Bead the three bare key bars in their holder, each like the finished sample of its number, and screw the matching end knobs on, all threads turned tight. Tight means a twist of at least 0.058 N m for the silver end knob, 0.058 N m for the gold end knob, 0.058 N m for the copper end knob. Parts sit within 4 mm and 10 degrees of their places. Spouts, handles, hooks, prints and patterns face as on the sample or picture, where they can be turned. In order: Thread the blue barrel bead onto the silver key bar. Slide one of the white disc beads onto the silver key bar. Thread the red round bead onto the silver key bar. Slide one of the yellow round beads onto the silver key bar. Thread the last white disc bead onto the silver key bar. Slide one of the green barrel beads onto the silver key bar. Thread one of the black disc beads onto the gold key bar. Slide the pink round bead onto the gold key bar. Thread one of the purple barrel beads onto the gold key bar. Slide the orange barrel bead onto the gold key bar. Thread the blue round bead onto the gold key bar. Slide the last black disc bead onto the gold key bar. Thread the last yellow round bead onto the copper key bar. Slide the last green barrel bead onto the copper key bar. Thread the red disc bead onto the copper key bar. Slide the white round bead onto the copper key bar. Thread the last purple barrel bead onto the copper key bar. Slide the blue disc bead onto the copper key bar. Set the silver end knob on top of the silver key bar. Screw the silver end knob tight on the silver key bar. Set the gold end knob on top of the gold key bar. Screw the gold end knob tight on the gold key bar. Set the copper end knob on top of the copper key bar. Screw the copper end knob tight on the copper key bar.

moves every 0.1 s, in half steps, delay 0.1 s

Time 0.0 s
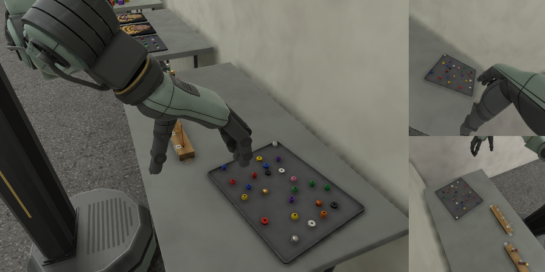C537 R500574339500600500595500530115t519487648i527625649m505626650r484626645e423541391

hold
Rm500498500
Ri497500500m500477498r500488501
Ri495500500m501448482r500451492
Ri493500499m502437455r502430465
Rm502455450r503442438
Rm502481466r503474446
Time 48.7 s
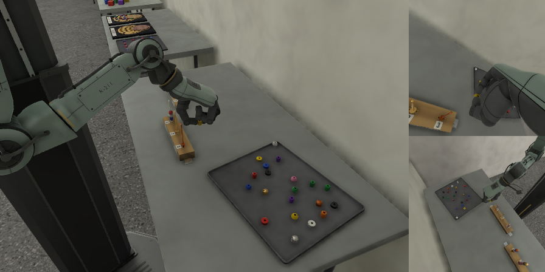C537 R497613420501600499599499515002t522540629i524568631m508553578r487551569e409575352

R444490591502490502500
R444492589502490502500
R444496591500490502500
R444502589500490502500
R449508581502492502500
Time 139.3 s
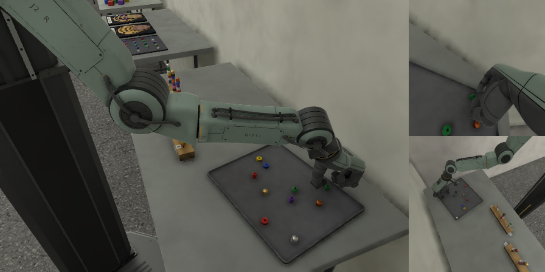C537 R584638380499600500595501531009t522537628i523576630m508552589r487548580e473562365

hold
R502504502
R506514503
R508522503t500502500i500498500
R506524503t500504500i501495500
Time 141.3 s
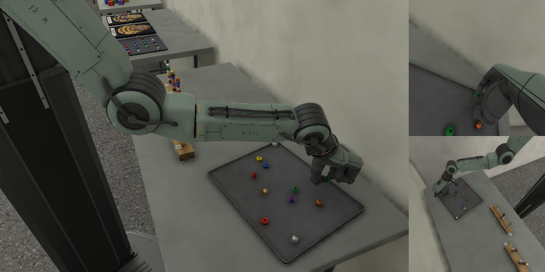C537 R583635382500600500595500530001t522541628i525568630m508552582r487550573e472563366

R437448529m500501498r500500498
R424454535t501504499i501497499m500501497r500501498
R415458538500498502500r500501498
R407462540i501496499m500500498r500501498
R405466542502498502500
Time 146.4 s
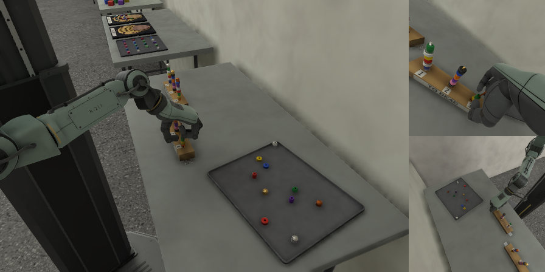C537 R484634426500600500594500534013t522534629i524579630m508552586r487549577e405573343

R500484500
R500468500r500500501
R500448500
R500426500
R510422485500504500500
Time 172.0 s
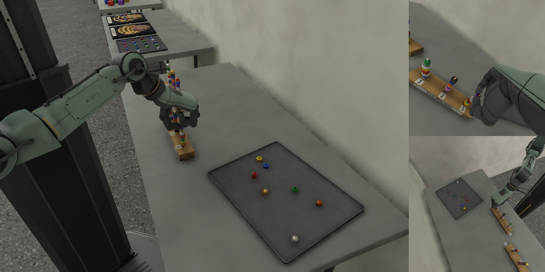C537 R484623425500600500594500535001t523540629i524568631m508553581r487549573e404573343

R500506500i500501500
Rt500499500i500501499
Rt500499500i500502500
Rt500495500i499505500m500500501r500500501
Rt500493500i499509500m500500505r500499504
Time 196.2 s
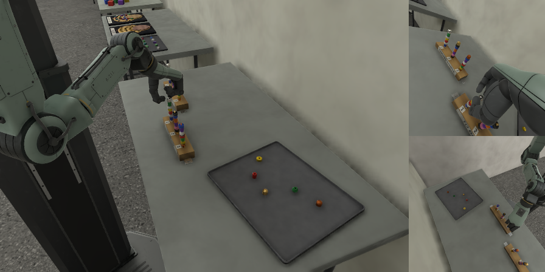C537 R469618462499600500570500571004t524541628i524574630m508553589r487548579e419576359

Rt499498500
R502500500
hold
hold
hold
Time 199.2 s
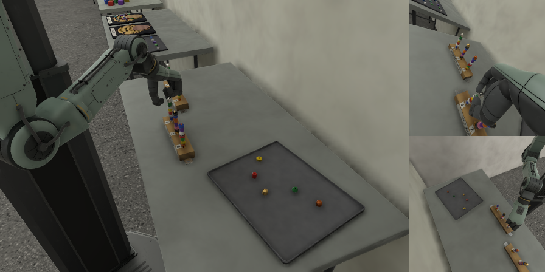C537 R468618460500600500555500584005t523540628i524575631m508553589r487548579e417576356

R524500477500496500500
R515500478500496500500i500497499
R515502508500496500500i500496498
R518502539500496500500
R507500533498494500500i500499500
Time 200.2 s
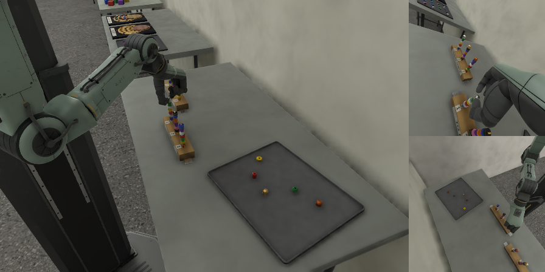C537 R471618462500600500547500588008t521536630i524574631m508553589r487548579e419576360

R485500490500494500500
R484500461500494500500t501505498
R493500467500496500500t499500500
R510500487500496500500t498498501
R521502495500496500500
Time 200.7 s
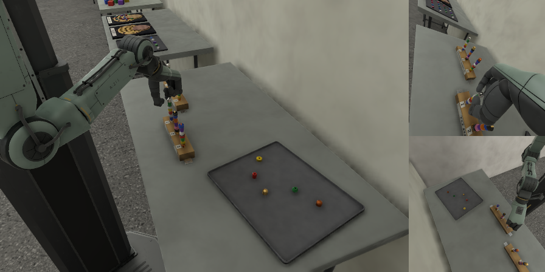C537 R468618459500600501542499591005t524541628i524576632m508553589r487548579e416576356

R528502492500496500500
R523502483500496500500i500496498
R515500480500496500500
R509500497i500496498
R508500515i500496499
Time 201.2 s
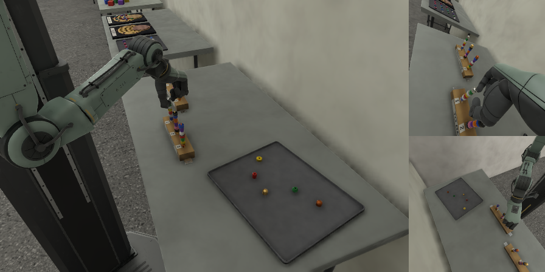C537 R473618457500600501539499592006t522539629i524575631m508553589r487548579e416576358

R506500517i500497499
Ri500499500
R502500500i500501501
R500500498500500500500i500502501
R500500502
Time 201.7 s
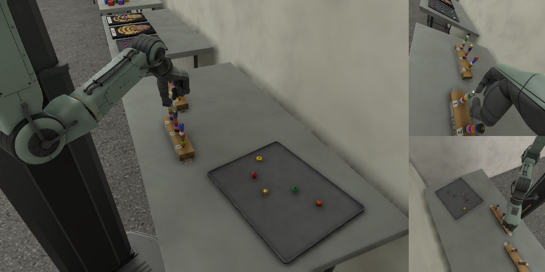C537 R474618459500600501539499592005t522539629i524573630m508553589r487548579e418576360

R504500515500498500500
R506500525498496500500
R498500516498494500500
R485500504500494500500
R477500503502496500500
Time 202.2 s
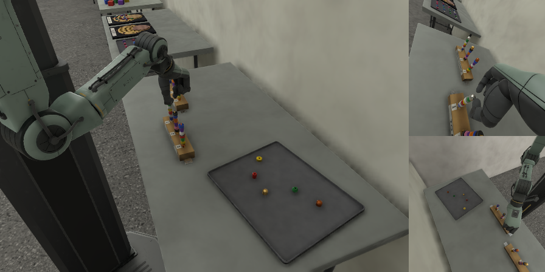C537 R475618462501600499536500593008t520537629i524574631m508553589r487548579e420576363

R475500506502496500500t504503499
R478500515500494500500
R483500516500494500500t504504499
R488500488500496500500
R488502460500496500500t501504499
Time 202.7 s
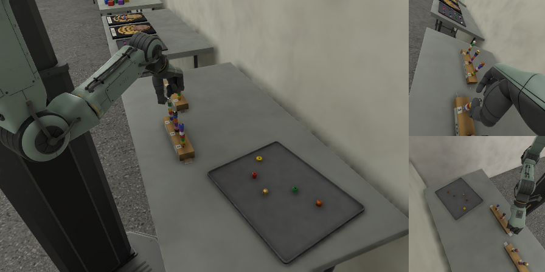C537 R469618464501600500531500595006t523538629i524574631m508553589r487548579e420576362

R499500467500494502500t500501500
R512498490500494500500t499499500
R522500499500496500500
R531500497500496500500i499498499
R530500486500496500500t499499500
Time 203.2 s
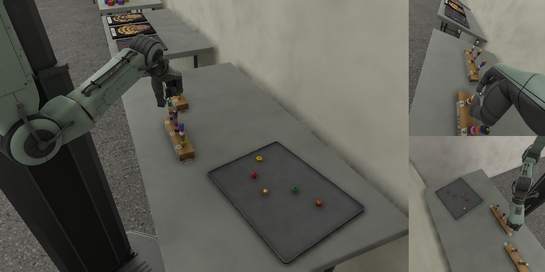C537 R470618459500600500526500597007t523539629i524577632m508553589r487548579e417576359

R521500485500496500500
R510500514500496500500i500496498
R506500541498496500500i500496498
R499500534498494500500
R488500510500494500500i500501500
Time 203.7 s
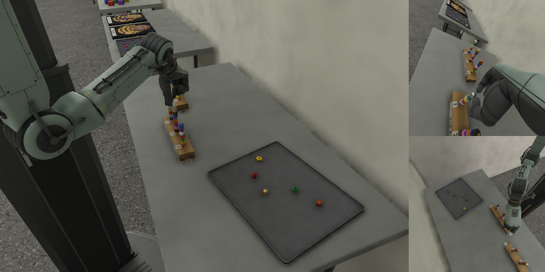C537 R474618462500600499522500598008t522536629i524573630m508553589r487548579e421576364

R480502501502496500500t501504499i500501501
R475502502502496500500
R476500511500496500500t504504499
R482500513500496500500t504505499
R490502486500494500500
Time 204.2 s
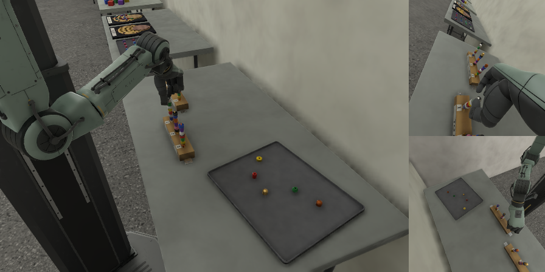C537 R469618463500600500517500599009t522535630i524574631m508553589r487548579e421576364

R496502457500494500500t501505499
R503500466500496500500t500501500
R511498492500496500500t499499500
R522500503500494500500t499498500
R530500501500496500500t499498500
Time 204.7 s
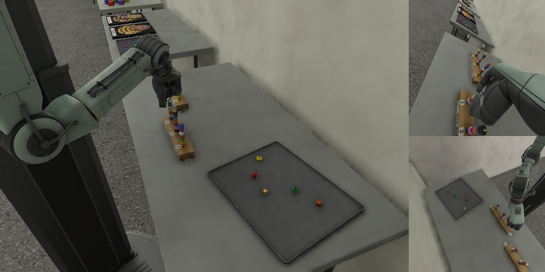C537 R469619458500600500512500599005t523540628i524575631m508553589r487548579e418576361

R533498493500498500500i499499499
R526500488500496500500
R512502512500496500500i500496498
R500500542500496500500i500496499
R491500535498494500500i500498500
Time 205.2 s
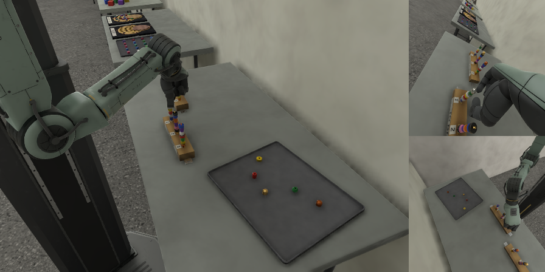C537 R475619460500600500508500600006t523539629i524574630m508553589r487548579e421576364

R487500508500494500500i500500501
R482500497502496500500i500501500
R476502498500496500500t503504499i500501500
R473502506500494500500
R478500511t504505499
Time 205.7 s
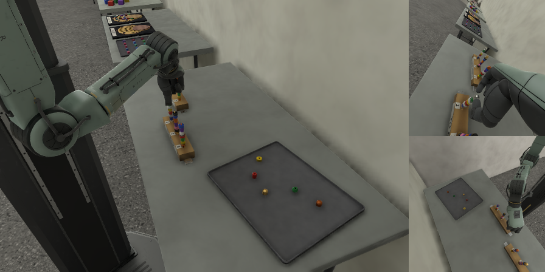C537 R471619462500600500502500600008t520536629i524574630m508553589r487548579e422576366

R488500498500498500500
R498500484t501505498
R513500484
R523500493t499499500
R518500501t499498501
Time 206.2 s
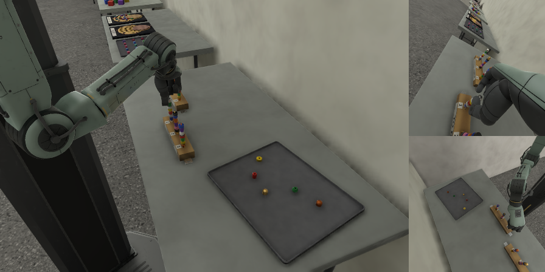C537 R470619461500600500501500600003t524541628i524574630m508553589r487548579e421576364

hold
Rt499499500
Rt499499500
R500500500500498500500
R500504500500484500500t499500500
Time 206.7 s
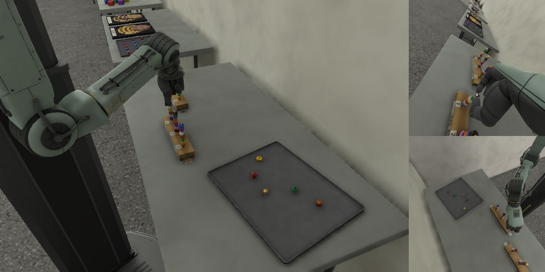C537 R472619461500600500501500600006t522538629i524574630m508553589r487548579e422576366

R500508502500468500500
R500506502500446500500
R498502502500430500500
R500500502498422502500t501501500
R498500502498420502500
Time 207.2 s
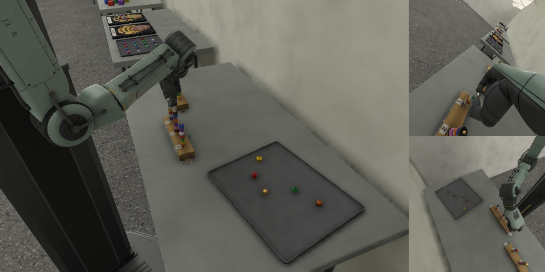C537 R471620461501600500456500590006t522538629i524574630m508553589r487548579e429576373

R497498504500420502500
R498498502500426502500
R498498502498454502500
R498500500498484500500
Rt499501500
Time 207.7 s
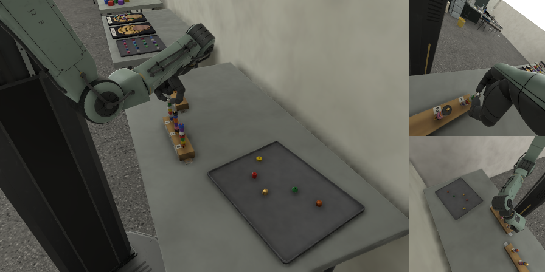C537 R471620462500600500414500551006t523538629i524574630m508553589r487548579e442572387

Rt499500500i500499500
Ri501495501
R500500502
Ri500495500
Ri500494500
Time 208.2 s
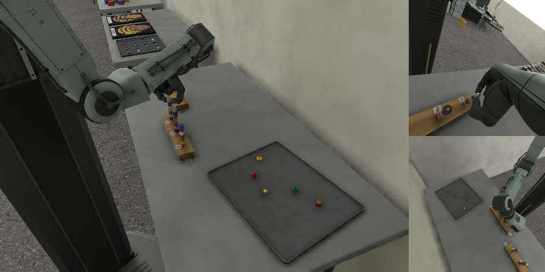C537 R471620462500600500414500551004t522538629i525570631m508553589r487548579e442572388

Rt501504498i501496498
Rt502512495i502491494m500500497r500501497
Rt502519491i503485490m500499496r500500496
R500500500500502500500t502519490i503484489
R500504498500516500500t503519491i503483490m500500496r500500497
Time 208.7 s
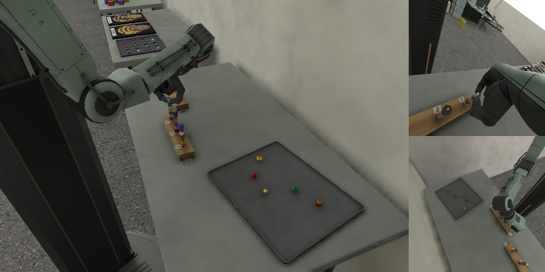C537 R471620462500600500414500551000t522540628i526567630m508552586r487548576e442572388

R500508498500534500500t503519491m500500496r500500497
R502508498500560500500m500500496r500500497
R502508498500582500500m500500496r500501497
R502508498500588498500m500500496r500501497
R503508496500582498500
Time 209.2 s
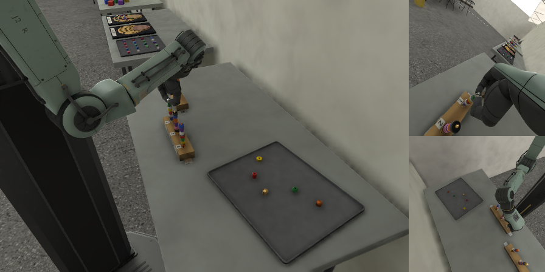C537 R471621462499600500450500586000t520541628i525567630m508552580r487549572e435575378

R503506496500576498500m500501497r500501497
R502506498500570498500
R502506498500564500500
R501506496500560500500m500501499r500502499
R501506496498558498500
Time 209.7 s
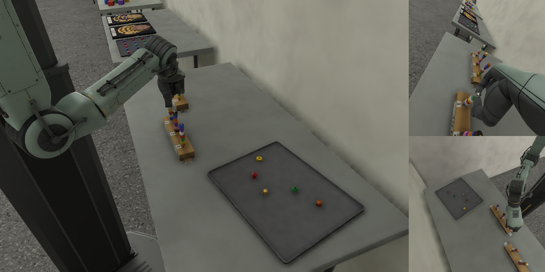C537 R472621461499600500514500599000t520541628i525567630m508554576r487550568e421576365

R501506496498556498500
R501506496500556498500
R501506496500556500500
R501506496498556500500t507519491
R501506496498556500500
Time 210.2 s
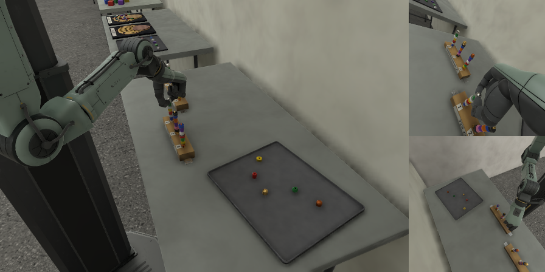C537 R472621461500600501562500579000t519541628i525567630m508554576r487552568e418576358

R499506496498556500500
R499506496498556500500
R499506496498554500500
R499502496498548500500
R498498498498536500500
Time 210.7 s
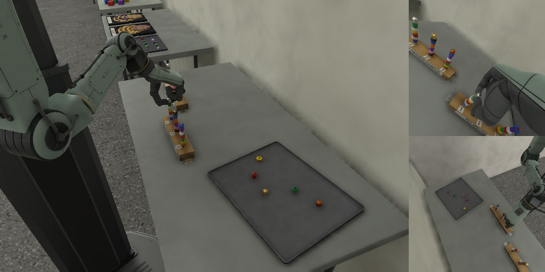C537 R472621460500600501592499538001t519541628i525567630m508554576r487552568e420576362

R498498498498520500500
Rt507519490
hold
hold
Rt504513494i502489494
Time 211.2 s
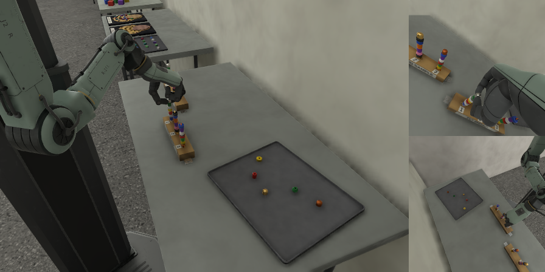C537 R472620460501600500596499527001t520541628i525567630m508554576r487552568e422576365

Rt500503499i500497499
R500500500500500502500t499500500i500501500
Rt500499500
R500500498
Rt501499500i500501500
Rt500497499i499503499
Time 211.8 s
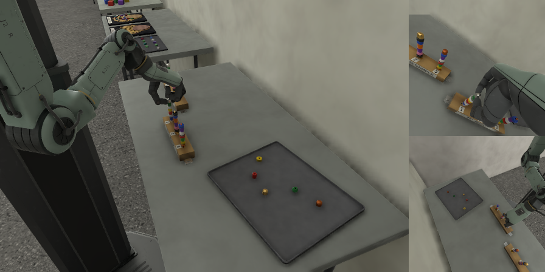C537 R472620460500600500596500527004t520539629i524569631m508554576r487552568e422576365

hold
Ri500502500
Rt501501500i500502500m500499505r500498504
R500500502500496500500t502502501m500498509r500497507
R500498502500482500500t502503500i500501500m500498509r500497508
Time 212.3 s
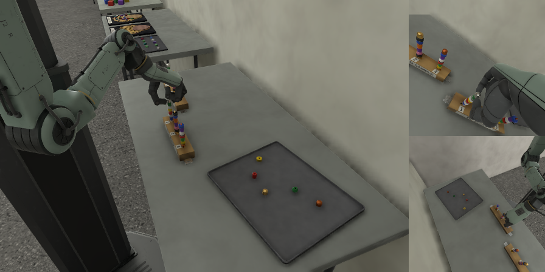C537 R472620460500600500596500527007t520537628i524573630m508553579r487551570e422576365

R500496500500466500500t501502500m500500507r500499507
R502496500500454500500m500500504
R502498502500446500500
R502500502502444500500r500500501
R502500502502444500500
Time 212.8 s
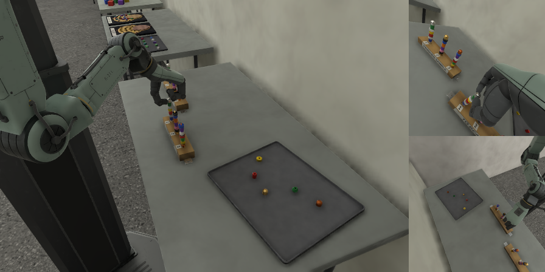C537 R472620460500600499579500562005t522538629i524573630m508552588r487549578e420576360

R502500502500446500500
R500500502500446500500t500501500
R500500502502446500500
R502500502502446500500
R502500502500444500500t500501500
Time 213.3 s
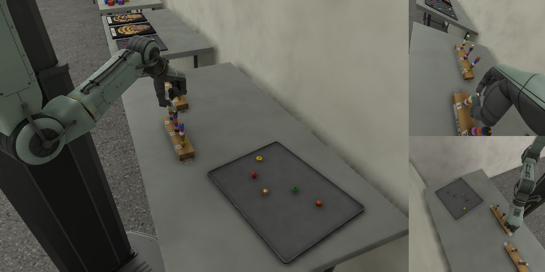C537 R472620461501600500537500593005t522539629i524573630m508552588r487549579e418576359

R500500502500442502500
R500500502500442502500
R500500502498436502500
R497500504498428502500
R497500504500422502500t500501500
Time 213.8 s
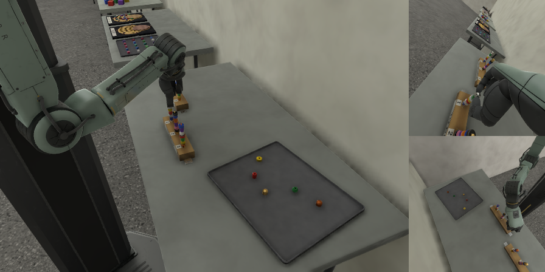C537 R472620461501600500480500598005t522539629i524573630m508552588r487549579e424576368

R498500502498416500500
R498500502498410500500t500502499
R498498502498432502500
R500498502498470502500
R498500500498492502500
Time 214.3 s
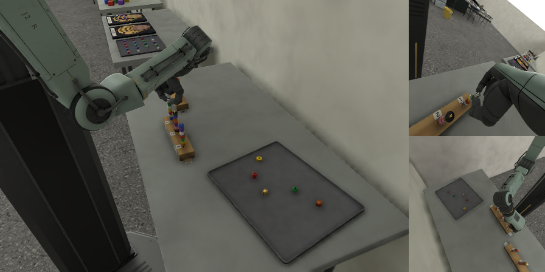C537 R471620462501600501422500563004t522539629i524573630m508552588r487549579e439573383

Rm500500502r500500501
R498498500t501500500i500497501
Rt501500500i500496500
Ri500495500
Ri501495500
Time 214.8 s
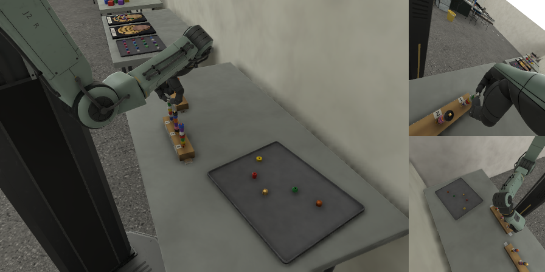C537 R471620462500600500422500562004t522539629i524570631m508552590r487549580e440573384

Rt500505498i501497498m500500499r500500499
Rt501513494i502491494m500500497r500500497
Rt502519490i503485490m500499496r500500496
R500500500t503519490m500500496
R500502500500510500500t503519491i503484491m500500496r500500497
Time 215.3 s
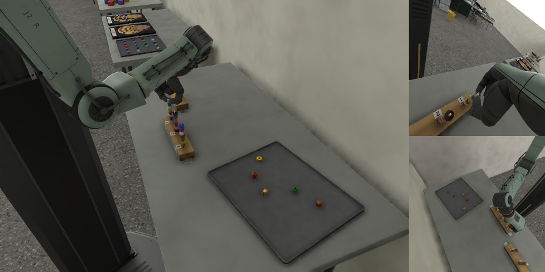C537 R471620462500600500422500562000t522541628i525568630m508552586r487549576e440573385

R500508500500526500500m500500496r500500497
R500510500500548500500m500500496r500500497
R500510498500570500500m500500496r500501497
R501508496498582498500
R501508496498580498500t505518492m500500497r500501497
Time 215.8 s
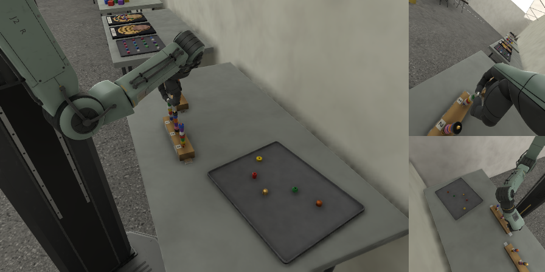C537 R472621462499600500454500589000t520542627i526567629m508552580r487550572e433575377

R500508498500574498500
R500506498500568498500m500501498r500501497
R500506498500564498500
R500506498500560498500t508518491m500502498r500501498
R498506498500556498500
